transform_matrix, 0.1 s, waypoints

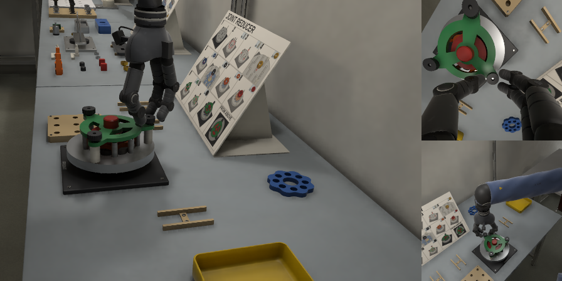R 557 -506 119, 1 0 -100, 92 38 0, 26, tips 0 -25 176, 15 24 178, -15 24 178. Base. Camera 140 -1259 450, 56 72 -41, 81 -58 8
matrix: -0.385 0.923 0.005 0.557 0.923 0.385 0.000 -0.506 -0.002 0.005 -1.000 0.119; gripper: 0.026; thumb: 0.000 -0.025 0.176; index: 0.015 0.024 0.178; middle: -0.015 0.024 0.178
base: 0.000 0.000 0.000

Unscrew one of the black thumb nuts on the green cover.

matrix: 0.195 0.981 0.004 0.557 0.981 -0.195 -0.001 -0.505 -0.001 0.004 -1.000 0.119; gripper: 0.018; thumb: 0.000 -0.020 0.176; index: 0.015 0.020 0.178; middle: -0.015 0.019 0.178
